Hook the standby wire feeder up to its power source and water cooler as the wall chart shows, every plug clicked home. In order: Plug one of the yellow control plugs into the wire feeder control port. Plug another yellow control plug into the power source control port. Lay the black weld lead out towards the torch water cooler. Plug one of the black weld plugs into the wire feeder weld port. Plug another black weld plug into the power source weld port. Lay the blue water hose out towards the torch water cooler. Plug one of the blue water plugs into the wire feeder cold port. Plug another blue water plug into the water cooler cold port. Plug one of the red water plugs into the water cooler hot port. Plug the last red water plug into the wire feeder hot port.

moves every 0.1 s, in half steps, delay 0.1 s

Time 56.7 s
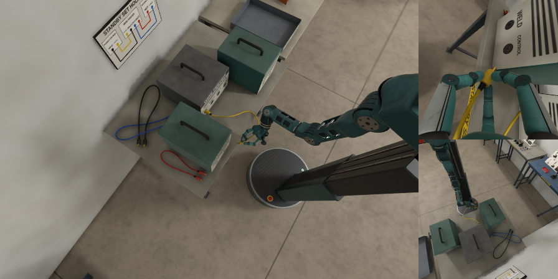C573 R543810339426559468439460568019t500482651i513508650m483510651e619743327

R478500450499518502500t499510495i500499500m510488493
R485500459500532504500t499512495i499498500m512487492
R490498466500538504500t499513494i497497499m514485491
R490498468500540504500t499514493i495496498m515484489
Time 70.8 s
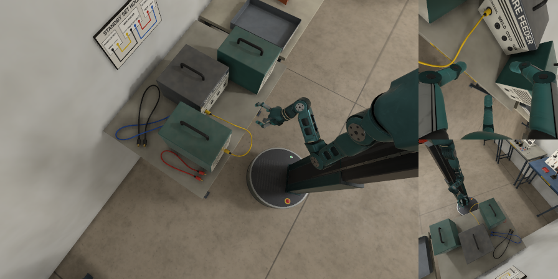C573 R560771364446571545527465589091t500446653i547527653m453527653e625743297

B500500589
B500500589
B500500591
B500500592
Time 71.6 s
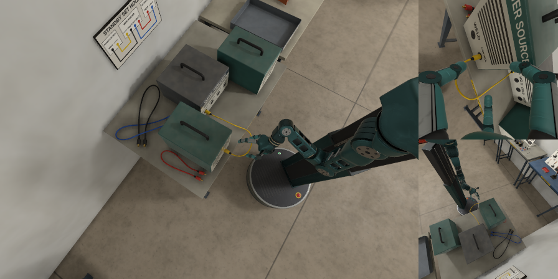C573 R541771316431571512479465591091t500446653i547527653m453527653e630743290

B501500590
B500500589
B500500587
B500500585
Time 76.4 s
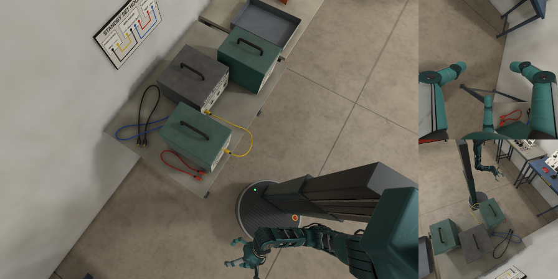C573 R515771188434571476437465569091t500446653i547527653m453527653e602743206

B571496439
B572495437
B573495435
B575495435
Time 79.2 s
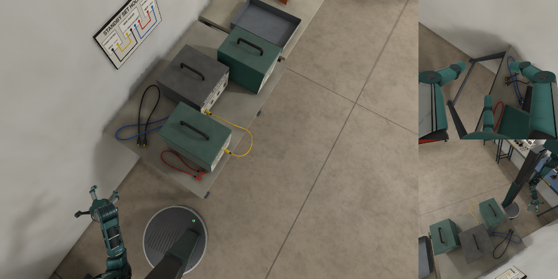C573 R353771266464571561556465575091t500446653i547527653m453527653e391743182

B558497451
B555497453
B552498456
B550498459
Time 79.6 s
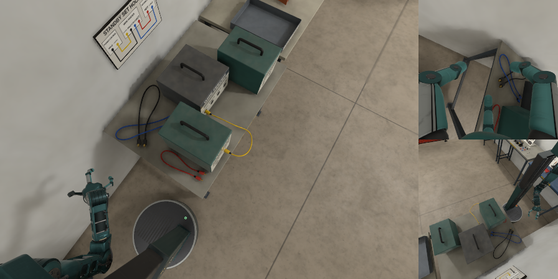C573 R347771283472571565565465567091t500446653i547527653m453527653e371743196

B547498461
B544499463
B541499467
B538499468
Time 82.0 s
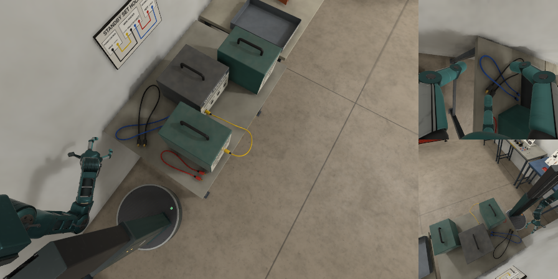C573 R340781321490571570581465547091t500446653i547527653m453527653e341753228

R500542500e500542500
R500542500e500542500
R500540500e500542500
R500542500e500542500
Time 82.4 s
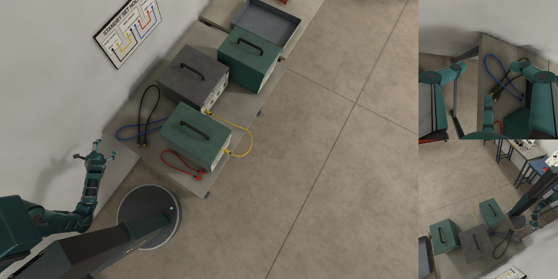C573 R340790321490571570581465547091t500446653i547527653m453527653e341761228

R500540500e500542500
R500540500e500542500
R500538500e500542500
R500532500e501542503
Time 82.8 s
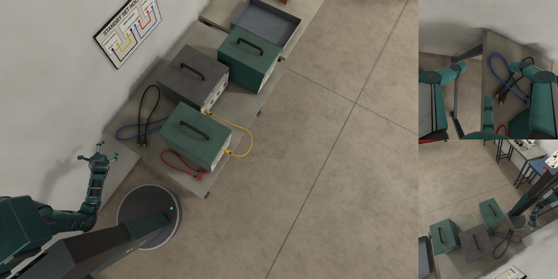C573 R340798321490571570581465547091t500446653i547527653m453527653e341770228

R500520500e500532504
hold
hold
hold
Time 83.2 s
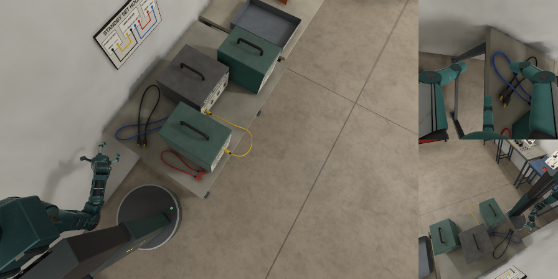C573 R340802321490571570581465547091t500446653i547527653m453527653e341774229

hold
hold
R511502505503490488500
R522504509506478476500
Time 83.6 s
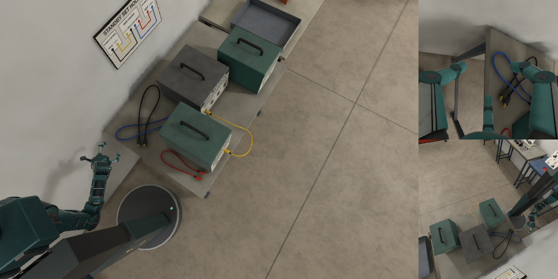C573 R340802321491571570579462549091t500446653i547527653m453527653e342774229

R529506514508474471500
R530506512508476471500
R528506512509476469500
R526508511509476469500
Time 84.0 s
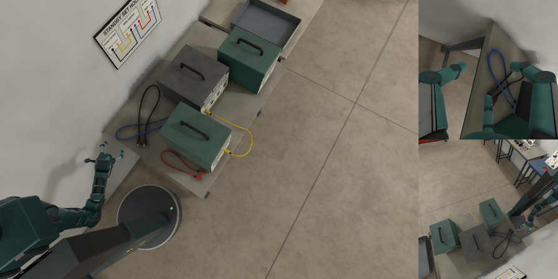C573 R346803324492568573559444559091t500446653i547527653m453527653e342775233

R526506511509476469500
R528504512507476468500
R530504512504476469500
R528504512504476469500
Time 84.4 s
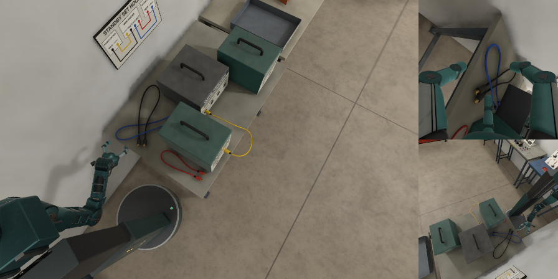C573 R352804327494566575534431564091t500446653i547527653m453527653e343775235

R528504512502476468500
R528504512500474470500
R528502512497474471500
R530502512497474471500
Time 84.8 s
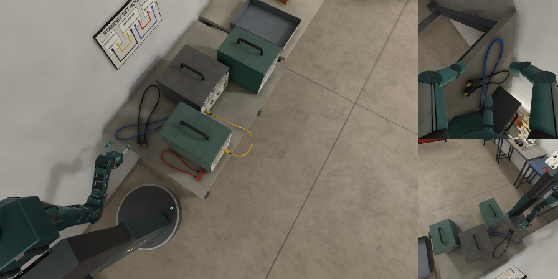C573 R359805329494567574502426567091t500446653i547527653m453527653e344775238

R528502512495474470500
R530502512494474472500
R528502512493474471500
R530500512490474472500
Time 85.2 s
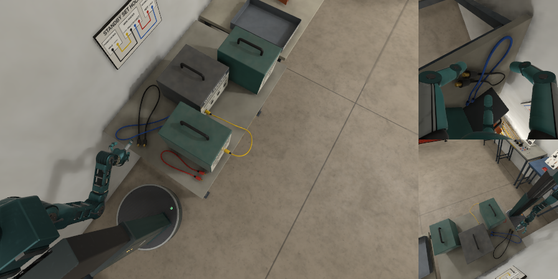C573 R364805331494571570477430568091t500446653i547527653m453527653e346774243

R527498513490474472500
R527498513489474474500
R527500513489472474500
R528498512490472472500
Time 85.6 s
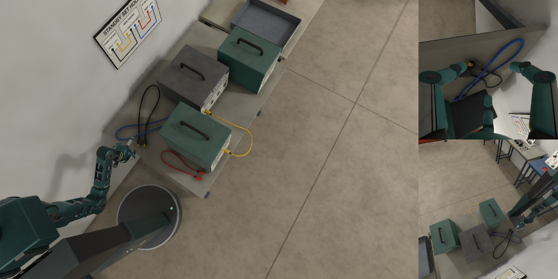C573 R370805334495577564451443566091t500446653i547527653m453527653e347774249

R528500512492472473500
R528500512494472474500
R530502512496472472500
R530502512498472473500
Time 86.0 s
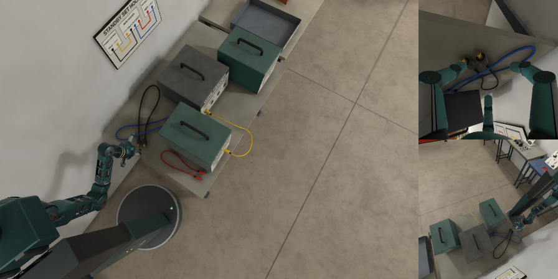C573 R376805336497581559429457555091t500446653i547527653m453527653e348773252

R528504512500470474500
R526502511500472474500
R517502507501484483500
hold
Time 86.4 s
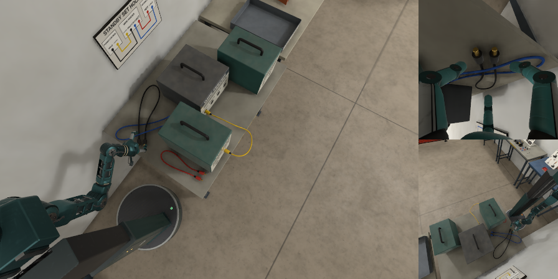C573 R381806338500581558414471541091t500446653i547527653m453527653e348773252

hold
hold
R499516519500498500500
R498534536
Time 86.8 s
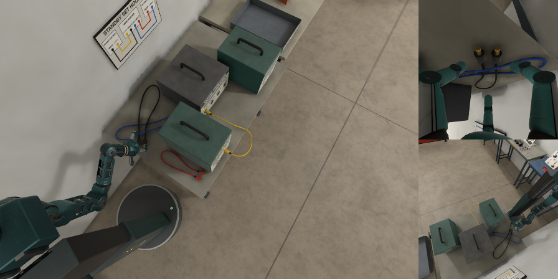C573 R381807340500581559413471541091t500446653i547527653m453527653e348773252

R499544539500498500500
R500544526502498501500
R499540513
R499532502
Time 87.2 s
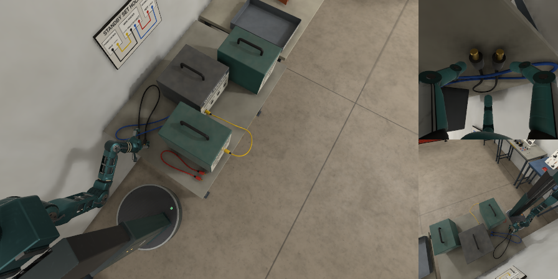C573 R381816346499581559413470539091t500446653i547527653m453527653e349773255

R501520498
hold
hold
Rt500503500i498499500m502499500
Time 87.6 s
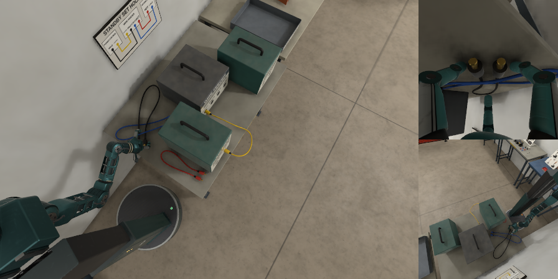C573 R381819346499581559413470539091t500446653i547527653m453527653e349773255

Rt500508500i493496500m507496500
Rt500512500i490494500m510494500
Rt500512500i490494500m510494500
Rt500512500i490494500m511494500
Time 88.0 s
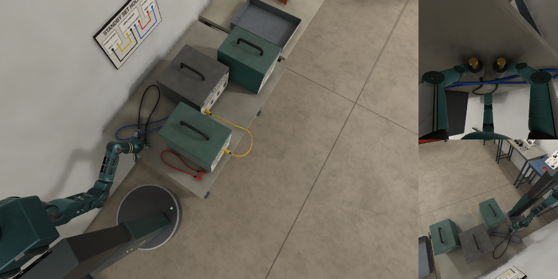C573 R381819346499581559413470539071t500457653i538522653m462522653e349773255

Rt500502500i498499500m502499500
Rt500505498i493496498m507496498
Rt500509498i489493497m511493497
Rt500512497i485492496m514492496
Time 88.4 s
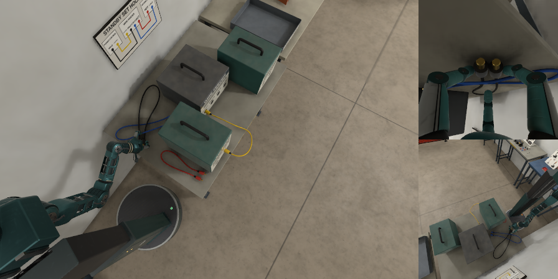C573 R381819346499581559413470539054t500464652i531518652m471517652e349773255

Rt500510498
Rt500511498i488493497m507496498
hold
Rt500500501i500500501m491505504
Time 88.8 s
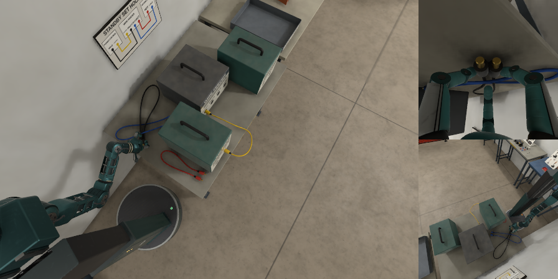C573 R381818346499581559413470539042t500467652i529517652m482511649e349773255

Rm490506504
hold
Ri498499501
Ri497498500
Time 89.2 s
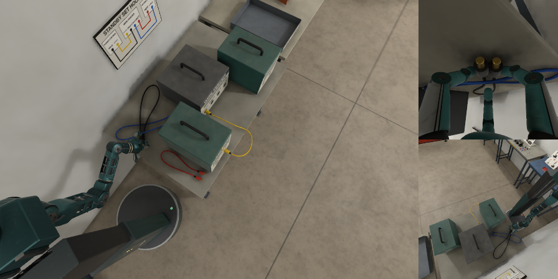C573 R381819346499581559413470539053t500465653i531518653m472516653e349773255

Rt500502500
R503500499498498499500t500503499m501499500
R514500486496490498500t500506498i492496497m506497498
R530500474496478498500t500510497i488493496m510494497
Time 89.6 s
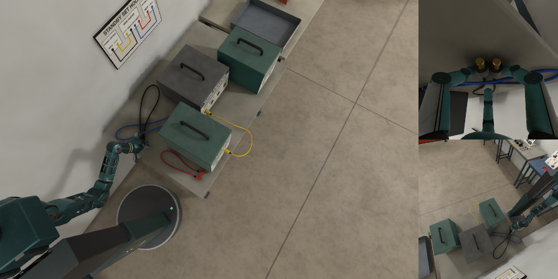C573 R382819345498581558412471537051t500465653i531518653m473516652e349773255

R543500459494470498500t500512496i485491494m512493495
R549500455494466498500
R550502454493464497500i486492495m505497498
R550504454491464496500i488493496m501499500
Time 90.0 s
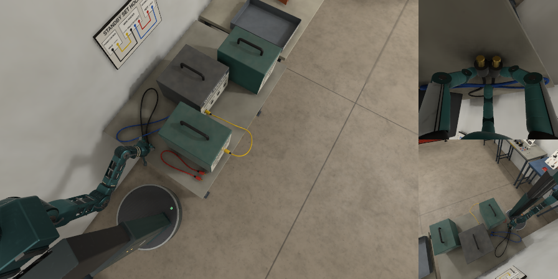C573 R391818336486584553405473516038t500468652i528516652m484509648e351773251

R552506454491464496500
R552506454491464496500t500501501i499500501m488507505
R552506459491464496500
R551508461492464494500
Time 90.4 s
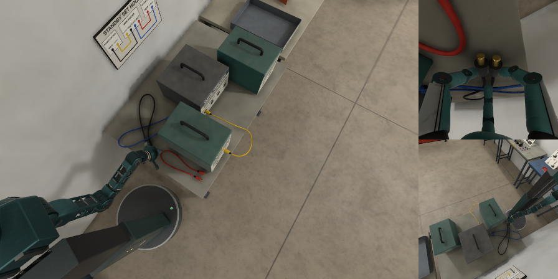C573 R402819326474587541403476490048t500466653i530517653m475514652e356773251

R551506465492462494500i497498500
R551504465492462492500i496497500
R552502468492464492500t500504499i494497499
R551502467492464492500t500505499i493496499
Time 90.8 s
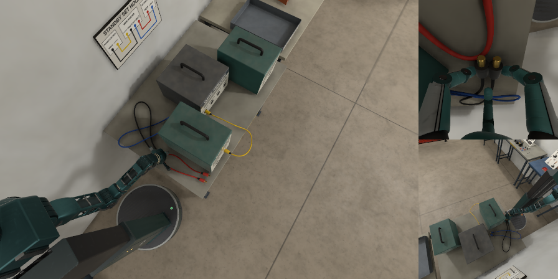C573 R412819320470590531407479469051t500465654i531518654m473516653e363771254

R548500468492466492500t500506499
R542500472494470493500i492496498
R527500483495482496500t500507498i492495498
R511502494t500508498i491495497
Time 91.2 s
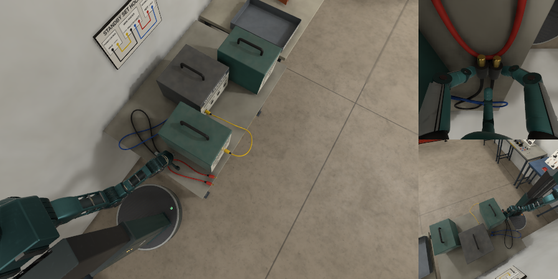C573 R420819314468593521414481452051t500465654i530518654m473516653e370769255

Ri491495497
Rt500509498i490494497
Rt500509497i489494496
Rt500507497i491495496m497502500
Rt500501498i497498497m492504500
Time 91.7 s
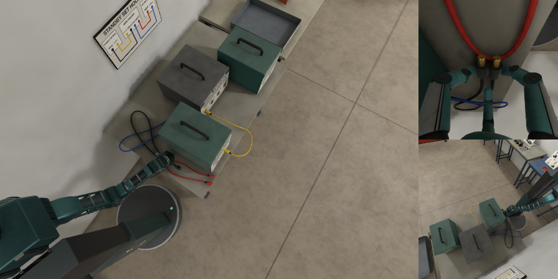C573 R420819314468593520414481452050t500466653i530517654m473516653e370769256

Rt500496498i501501497m490506500
Rt500495498i502501497
Rt500495499i503502499
Rt500495500i504502500
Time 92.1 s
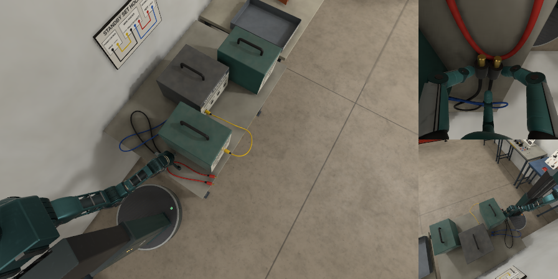C573 R420820314468593520414481452062t500461651i532518650m464521653e370769256

R500494500t500497501i505503501
R498468499i504502502
R496440500502500501500t500499501
R489430500506506507500
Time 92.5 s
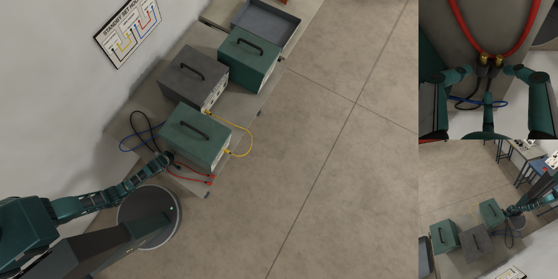C573 R420815314468593520414481452069t500457652i537521652m463522653e370769256

R481438499512518514500
R470450498519534527500
R460456496529548540500t500502500i498499500m503498500
R453462498532556548500t500508500i493496500m508496500
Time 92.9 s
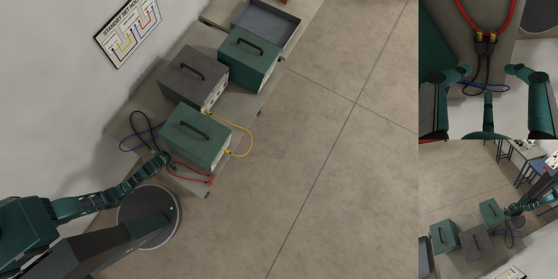C573 R415803314461585536410474465070t500457652i537521652m463522653e368770252

R449466498531556550500t500512500i490494500m511494500
R448472504530556552500t500512500i490494500m511494500
R447478513528554553500t500511500i490494500m506496500
R447484523527554555500t500503499i495497498m505497498
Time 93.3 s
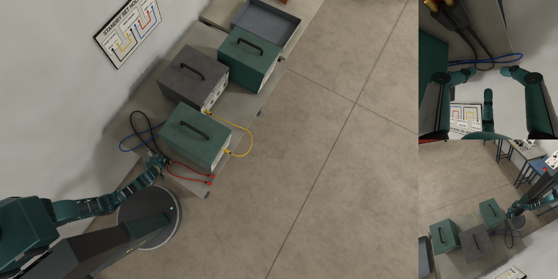C573 R404796315458558570415447492045t500469652i527516653m473515653e357773244

R449488533526554556500t500501500i499499500m502499500
R452494538524552558500t500501500i499499500m502499500
R454498542521550559500t500505499i495497499m505497498
R457500545520550560500t500501500i499499500m502499500
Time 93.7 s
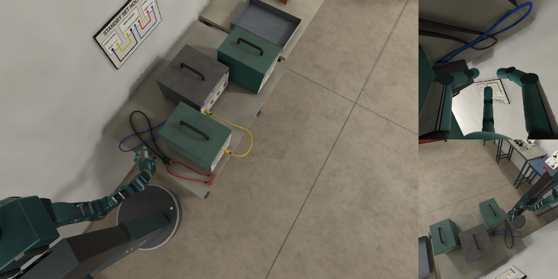C573 R394793323471529591443418508038t500473652i523514652m476514652e344775237

R460502548518552560500t500501500i498499500m502499500
R460504548518550562500t500504499i495497498m506497498
R462504549515550563500t500500501i499500500m501500500
R464504550514548566500i502501501m498501501
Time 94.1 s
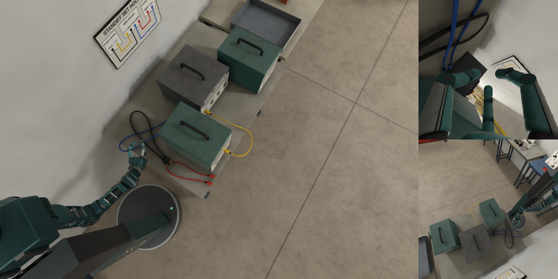C573 R387792333498509600487401509028t500476651i519511651m481511651e338774231

R465504553512546566500t500498501
R467506553509546567500
R468506556507546568500
R468506556506544570500
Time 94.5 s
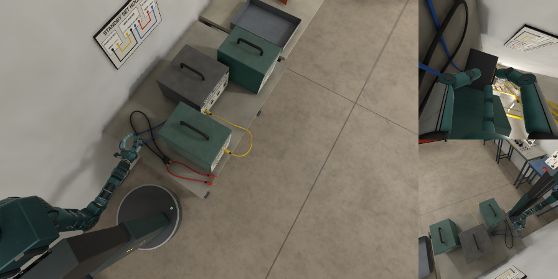C573 R380793344528508596535406498034t500475653i522513652m478513652e341774230

R469504554506542570500
R471504553503542571500
R471506555501542572500
R472506556499540571500
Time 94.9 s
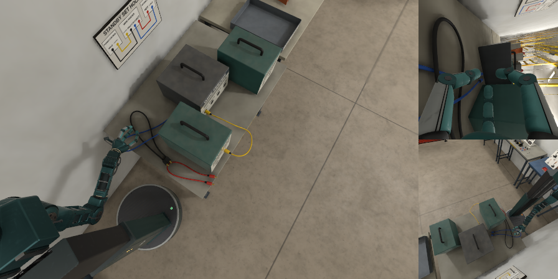C573 R374795356550528582575439475034t500475652i522513652m478513652e345775241

R473506554497538570500
R473506554494538571500
R473506554493538573500
R476506553492536572500
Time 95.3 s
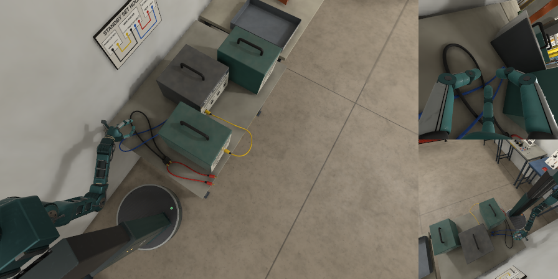C573 R369797366551553568586474456034t500475652i522513652m478513652e346772257

R476508553490536572500
R478510554489534573500
R478512552487534573500
R480518548485534574500
